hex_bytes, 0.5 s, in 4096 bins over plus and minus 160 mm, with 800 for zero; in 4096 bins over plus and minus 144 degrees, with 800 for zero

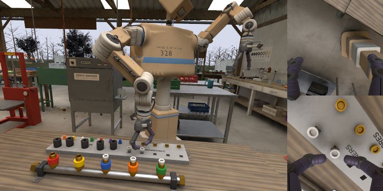R 9 384 596, 0 100 0, 76 0 65, 31, tips 0 -24 130, 0 23 130. L 603 14 904, 0 100 0, -90 0 -44, 126, tips 0 75 146, 0 -74 147. Base. Camera 1275, 1 23 97, 100 -4 0

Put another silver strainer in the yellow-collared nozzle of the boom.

8058098EC800800800C18800800800800800800800800800800800800000800800800800800800800800800
